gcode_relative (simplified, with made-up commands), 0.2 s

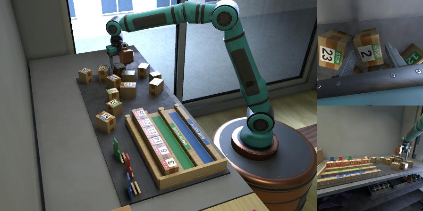R 820 -226 72, 0 0 -100, -89 -46 0, 66. Camera 676 1324 852, -4 -83 -56, -100 5 0

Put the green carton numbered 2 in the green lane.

G91 G1 X0.6 Y0.7 Z-6.1
